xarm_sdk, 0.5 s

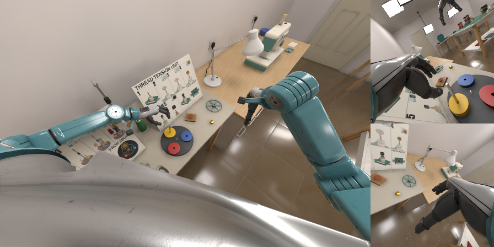R 456 -123 1143, 0 0 -100, 100 0 0, 96, tips 15 -12 123, 21 106 124, 4 106 125. L 400 236 1000, 22 -43 -87, -71 54 -45, 42, tips 15 -18 124, 24 -75 126, 7 -75 126. Base. Head 17 58. Camera 89 21 1532, 51 16 -84, 30 -95 0
right.set_servo_cartesian([456.2, -123.2, 1143.2, -180.0, 0.0, 90.0])
right.set_gripper_position(850)
right.move_thumb(15.0, -12.0, 123.1)
right.move_index(21.2, 105.6, 124.3)
right.move_middle(4.0, 106.3, 125.3)
left.set_servo_cartesian([399.6, 235.7, 1000.2, -152.9, -10.8, -132.9])
left.set_gripper_position(372)
left.move_thumb(14.8, -18.1, 124.3)
left.move_index(23.8, -74.9, 125.7)
left.move_middle(6.6, -75.3, 125.5)
base.move(0.0, 0.0, 0.0)
head.move(17.4, 57.5)

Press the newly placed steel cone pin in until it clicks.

right.set_servo_cartesian([456.5, -123.2, 1143.2, -180.0, 0.0, 90.0])
left.set_servo_cartesian([409.3, 219.9, 1000.8, -162.6, -7.1, -128.1])
left.set_gripper_position(369)
left.move_thumb(15.0, -18.6, 124.0)
left.move_index(23.8, -74.9, 125.9)
left.move_middle(6.5, -75.9, 125.5)
base.move(-0.1, 0.0, 0.0)
